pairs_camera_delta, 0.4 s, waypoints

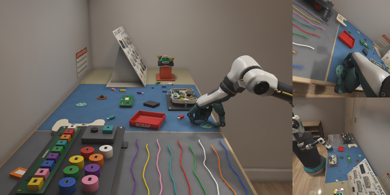R 197 98 911, 0 95 31, -96 -9 28, 28, tips 16 17 107, 16 77 108, 6 44 75, -10 40 66, -22 39 59. Base. Camera 372, 0 -95 -31

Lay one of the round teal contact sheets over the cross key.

position x=+1 y=+2 z=+1 grip=-7 thumb thumb_x=+1 thumb_y=+5 thumb_z=+0 index index_x=+1 index_y=-5 index_z=+0 middle middle_x=+0 middle_y=+1 middle_z=+0 ring ring_x=+0 ring_y=+0 ring_z=+0 little little_x=+0 little_y=+0 little_z=+0 | base forward=+0 left=+0 turn_left=+0.0
